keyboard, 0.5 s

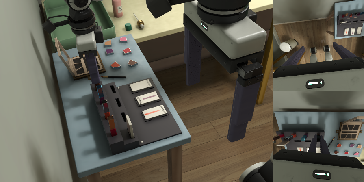R -175 598 719, 0 100 0, -17 0 99, 13. L 91 380 371, 0 100 0, -34 0 94, 128. Base. Camera 691, -6 68 73, 100 9 0

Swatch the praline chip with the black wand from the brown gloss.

R> e3 z13
